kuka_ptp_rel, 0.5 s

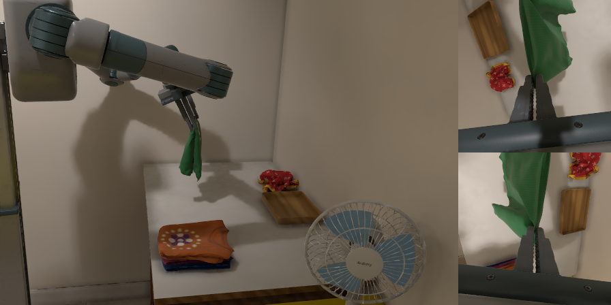R joints 75 7 -91 112 52 -105 32, 540 52 1111, 41 -10 -90, 84 -33 42, 5. L joints 46 43 -50 122 52 -90 -50, 593 192 1111, 38 -20 -90, -85 31 -42, 6. Torso joints 938. Base. Camera 24 -1439 1539, 39 87 -32, 92 -39 5

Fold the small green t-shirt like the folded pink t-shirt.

R: PTP_REL {A1 0.00, A2 0.04, A3 0.01, A4 0.05, A5 0.00, A6 0.00, A7 0.01}
R: GRIP(0.0)
L: GRIP(1.4)
SET_base({forward -0.5, left 13.3, turn_left -9.29})
